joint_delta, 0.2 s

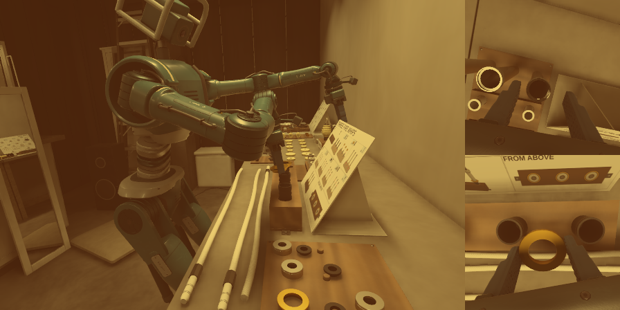R joints 69 24 -77 116 -116 99 75, 387 -33 149, 17 4 -98, 19 -98 -1, 56. L joints 93 37 -85 58 -97 83 21, 650 307 251, 26 0 -96, 0 -100 0, 56. Torso joints 415. Base. Camera 394 -874 388, -18 96 -23, 98 16 -7

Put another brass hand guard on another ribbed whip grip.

R496443485499477512551490
